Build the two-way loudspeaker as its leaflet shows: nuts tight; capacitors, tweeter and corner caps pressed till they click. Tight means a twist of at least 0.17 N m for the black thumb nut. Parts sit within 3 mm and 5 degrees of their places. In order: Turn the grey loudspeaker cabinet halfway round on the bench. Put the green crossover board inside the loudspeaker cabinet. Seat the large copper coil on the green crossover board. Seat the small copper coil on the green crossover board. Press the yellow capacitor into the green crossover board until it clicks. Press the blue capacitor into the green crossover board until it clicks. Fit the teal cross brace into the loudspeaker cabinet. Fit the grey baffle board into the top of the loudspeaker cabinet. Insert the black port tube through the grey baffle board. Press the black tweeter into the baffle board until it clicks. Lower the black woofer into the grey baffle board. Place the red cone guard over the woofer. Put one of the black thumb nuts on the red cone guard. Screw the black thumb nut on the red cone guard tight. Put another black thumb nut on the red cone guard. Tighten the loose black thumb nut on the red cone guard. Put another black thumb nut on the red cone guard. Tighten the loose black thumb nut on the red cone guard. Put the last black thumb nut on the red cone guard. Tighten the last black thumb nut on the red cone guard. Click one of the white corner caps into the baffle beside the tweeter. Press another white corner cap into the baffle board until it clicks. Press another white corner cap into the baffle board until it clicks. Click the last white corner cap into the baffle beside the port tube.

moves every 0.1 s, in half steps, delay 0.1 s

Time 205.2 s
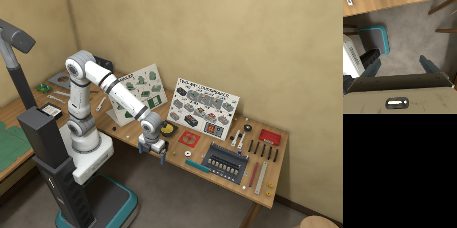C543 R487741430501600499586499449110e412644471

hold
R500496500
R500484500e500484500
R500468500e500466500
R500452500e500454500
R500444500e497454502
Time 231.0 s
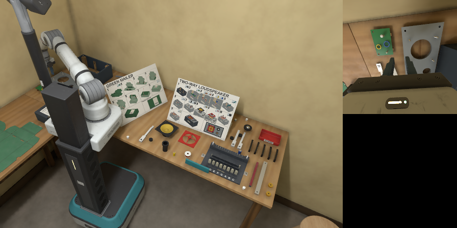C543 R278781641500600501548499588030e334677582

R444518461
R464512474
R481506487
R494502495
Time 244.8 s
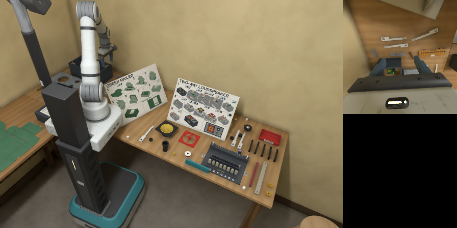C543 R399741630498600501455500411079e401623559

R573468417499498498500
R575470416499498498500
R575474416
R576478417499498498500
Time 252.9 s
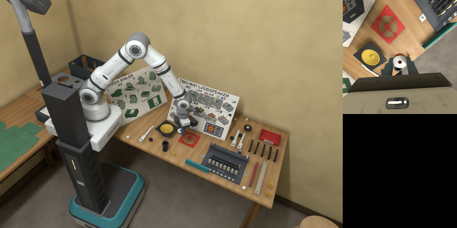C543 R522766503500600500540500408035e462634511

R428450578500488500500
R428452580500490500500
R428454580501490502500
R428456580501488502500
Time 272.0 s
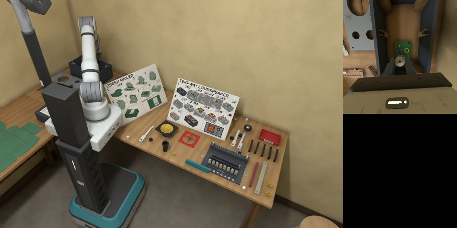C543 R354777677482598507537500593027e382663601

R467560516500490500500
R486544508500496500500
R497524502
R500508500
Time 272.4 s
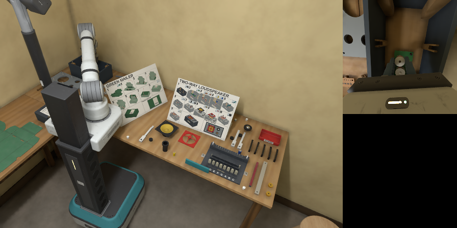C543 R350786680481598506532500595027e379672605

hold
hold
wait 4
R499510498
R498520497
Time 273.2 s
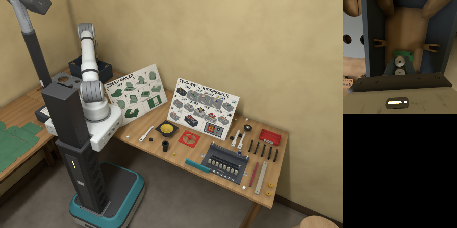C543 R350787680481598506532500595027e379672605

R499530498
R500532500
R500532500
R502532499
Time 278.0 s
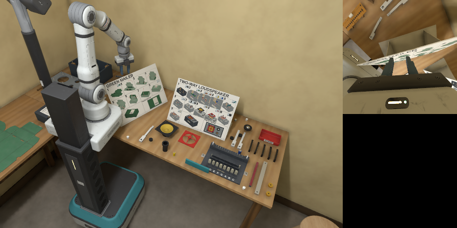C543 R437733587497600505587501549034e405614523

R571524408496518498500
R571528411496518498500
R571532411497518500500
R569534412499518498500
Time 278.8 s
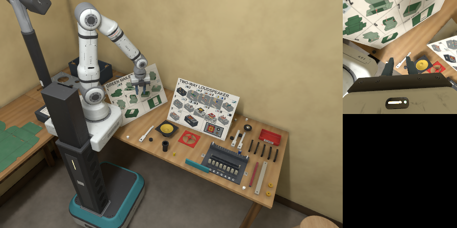C543 R466746550499600503597501525034e417615524

R567548416499516498500
R567550416499516498500
R569552415497516500500
R569554415497516500500
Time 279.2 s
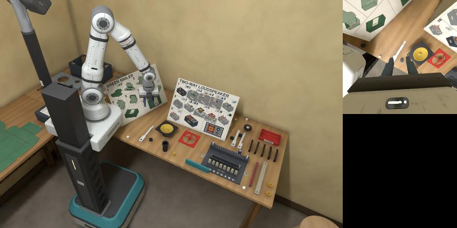C543 R479756533499600503599500514034e434619522

R567554416499516498500
R567552416499516498500
R567552416497516500500
R569554415497516500500
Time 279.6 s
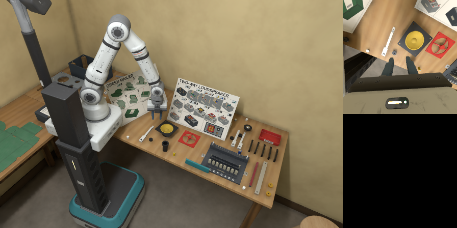C543 R492766516499600502600501502034e451627514

R569554415497516500500
R567554416497516500500
R567554416498516497500
R562550422499516498500
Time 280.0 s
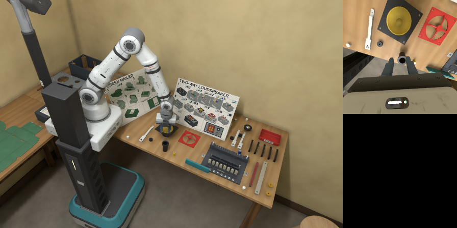C543 R506777499499600501600501491034e465638504

R555544430499514498500
R543536444497510500500
R530524463497506500500
R516512481
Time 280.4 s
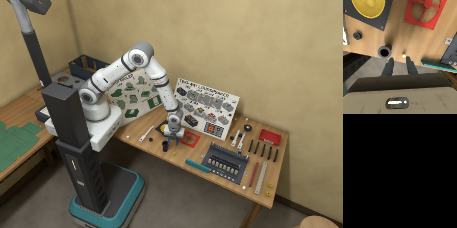C543 R516786485499600500598501482034e473647497

R507504492499502498500
hold
R500500500
hold
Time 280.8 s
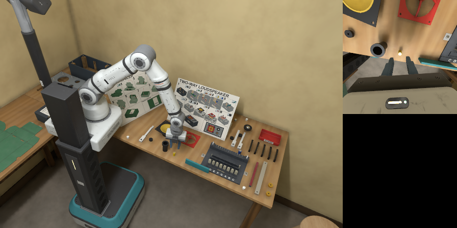C543 R517787484500600500598500481034e473647496

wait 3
R500510500500500500494
R500524500
R500542500
R500552500
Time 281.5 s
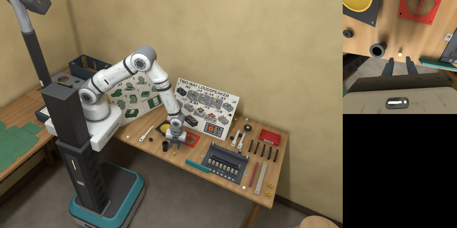C543 R517790484500600500598500481028e476650496

R502550499
R500542500
R500534500
R498526501
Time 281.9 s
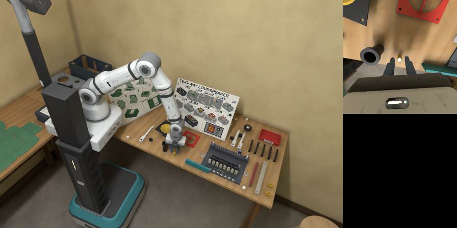C543 R518800484500600500598500481028e481657494

R500514500
hold
hold
hold
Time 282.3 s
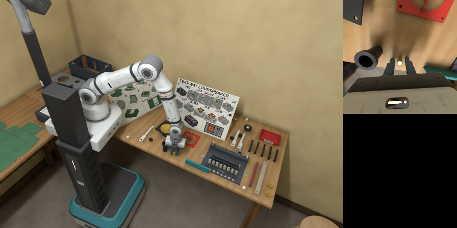C543 R518802484500600500598500481028e482659494

hold
hold
hold
R500500500500500500472
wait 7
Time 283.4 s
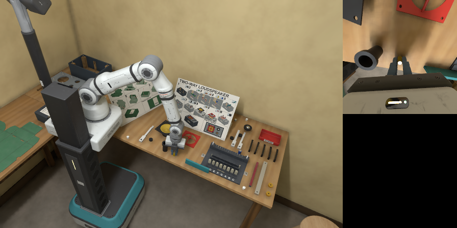C543 R518802484500600500598500481013e482659494

R500494500
R500486500
R500468500
R500446500
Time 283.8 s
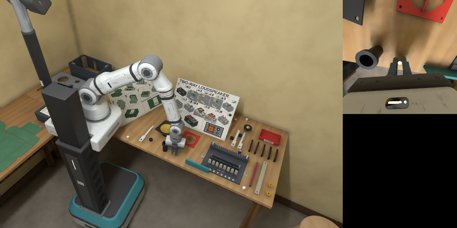C543 R517800484500600500598500481012e480656494

R501428502
R500418503
R491416512
R475418531
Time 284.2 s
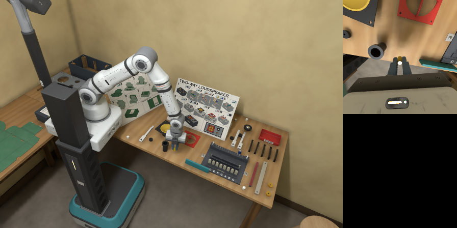C543 R518785484500600500598500481012e471645497

R459424552
R448430568
R441438575
R438444578
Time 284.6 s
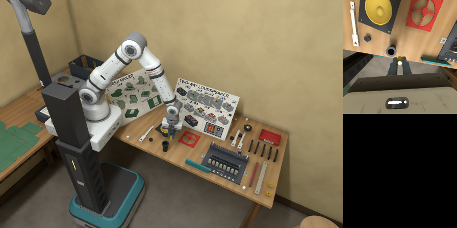C543 R509770495501600499598499481012e458632506

R436448582
R434450583
R433452584
R433454584
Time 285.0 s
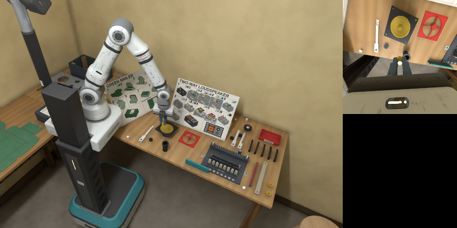C543 R495759512501600499598499481012e442622516

R434456586
R434458586
R434460586
R432460587
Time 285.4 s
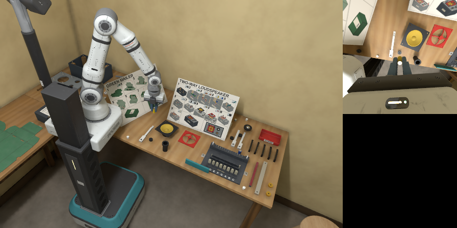C543 R481750529501600499598499481012e425616521

R432460587
R432462587
R432464587
R433464588
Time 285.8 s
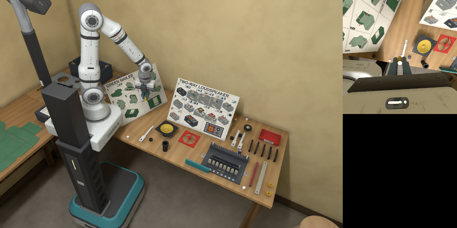C543 R467743547501600500598499481012e410614521

R433464588
R432466590
R432466590
R433468591
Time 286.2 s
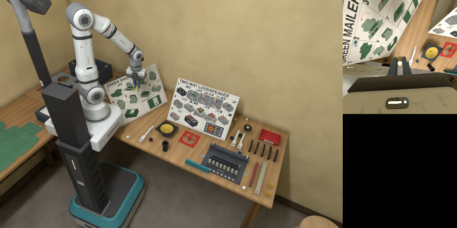C543 R453735565501600500598499481012e402613518

R431472592501498502500
R430476594
R430480594
R430486594
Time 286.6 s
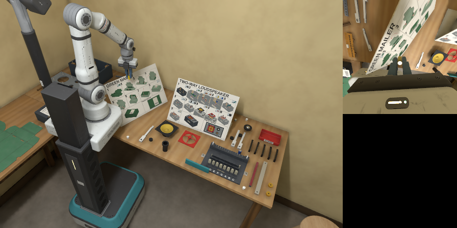C543 R438730583501600500598499482012e403613520

R428498595
R428510595
R428520595
R430528594
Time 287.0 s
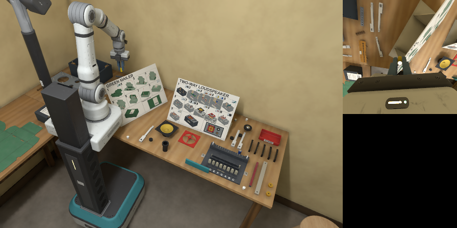C543 R424730602500600500598500482012e405615533

R430534591500498500500
R433538591
R433540591
R432542590
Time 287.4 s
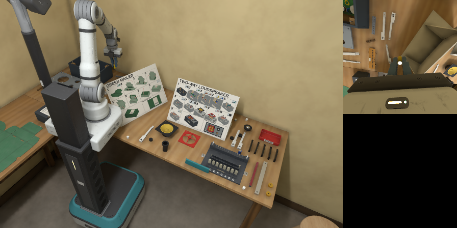C543 R409737620501600499598499482012e403619551

R432544590501498502500
R433546588
R433548588
R432548587
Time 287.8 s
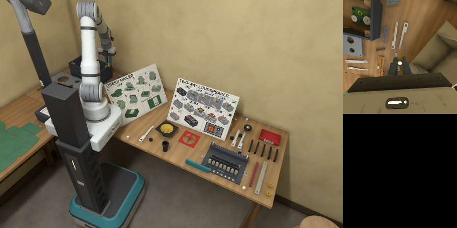C543 R395745637500600499599500483012e398628569

R434548586
R435550585503498500500
R437552586
R435554585
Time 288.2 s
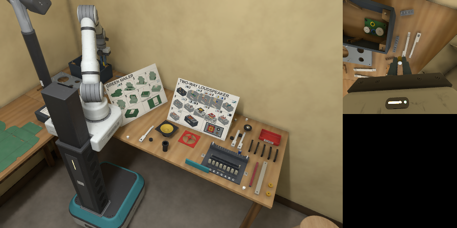C543 R382755654500600500599500484012e391640584

R435558585
R437560583500498500500
R439566579
R444572576
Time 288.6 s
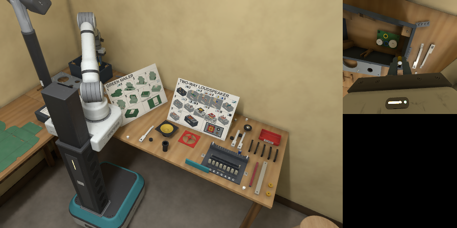C543 R368767671501600499599499485012e383658598

R452574563
R464574549
R478564531
R491548514
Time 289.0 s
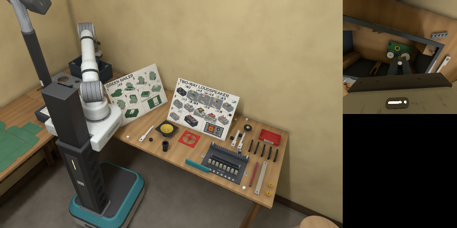C543 R359781683501600499599499485012e378676607

R498526504
R502510499
hold
hold
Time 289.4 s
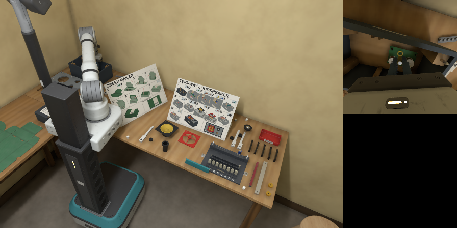C543 R359786684500600500599500485012e378678608

R500500500
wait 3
R500508500
R500518500
R500528500
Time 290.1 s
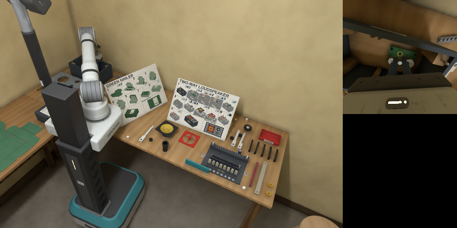C543 R359788684500600500599500485012e378679608

R500528500
R500528500
R500528500
R500524500
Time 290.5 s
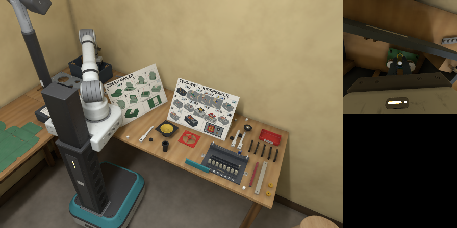C543 R359794684500600500599500485012e377683610

R500518497
R500512497
R500512500
hold
